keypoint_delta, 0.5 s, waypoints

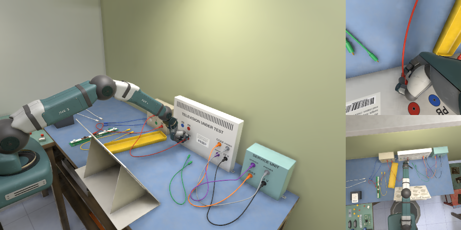R 115 657 1061, 89 44 13, -45 80 40, 0, tips 19 35 105, 19 55 108, 6 44 68. Base. Camera 720, 2 43 90, 100 -5 0

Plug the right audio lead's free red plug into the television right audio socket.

R510496510501499501501499501t501517492i503484489m500500495 B500500500
